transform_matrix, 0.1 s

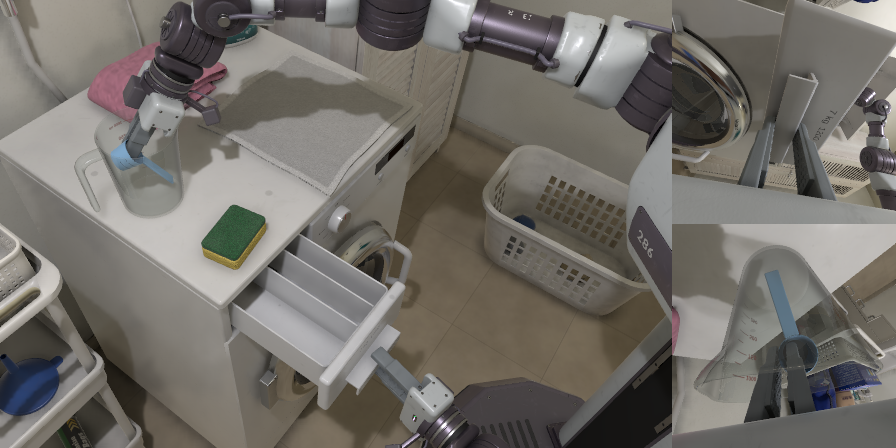R 774 -403 207, 55 9 -83, -16 99 0, 9. L 423 -105 14, 53 -84 0, 0 0 100, 24. Camera 596 305 860, -14 -62 -77, -99 16 5
right matrix: -0.816 -0.163 0.555 0.774 -0.133 0.987 0.093 -0.403 -0.563 0.002 -0.827 0.207; gripper: 0.009
left matrix: 0.845 -0.003 0.535 0.423 0.535 0.003 -0.845 -0.105 0.001 1.000 0.005 0.014; gripper: 0.024

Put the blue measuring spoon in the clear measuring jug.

right matrix: -0.816 -0.161 0.556 0.774 -0.131 0.987 0.093 -0.404 -0.563 0.003 -0.826 0.200; gripper: 0.000
left matrix: 0.843 -0.002 0.537 0.425 0.537 0.001 -0.843 -0.104 0.001 1.000 0.002 0.013; gripper: 0.001
